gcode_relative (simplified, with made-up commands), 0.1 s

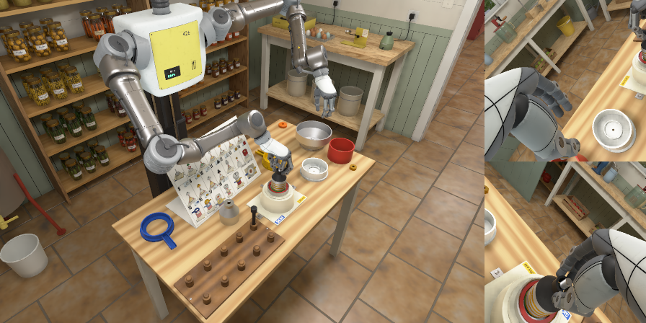R 574 89 170, 3 2 -100, 94 35 3, 21, tips 16 32 134, 25 69 135, 7 69 135, -11 46 60. L 542 408 282, 0 0 -100, -91 41 0, 42, tips 14 -21 134, 26 -80 135, 7 -80 135, -11 -44 71. Base. Camera 1123 -688 971, -54 56 -63, 72 69 -1

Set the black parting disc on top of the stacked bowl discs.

T1 G91 G1 X0.2 Y-0.1 Z-2.4 A0.0 B0.0 C0.0 S6.1
T1 M100 (thumb) -0.1 -3.3 1.1
T1 M100 (index) 0.8 1.9 0.2
T1 M100 (middle) 0.0 2.0 1.0
T2 G91 G1 X0.0 Y0.0 Z0.0 A0.0 B0.0 C0.0 S42.7
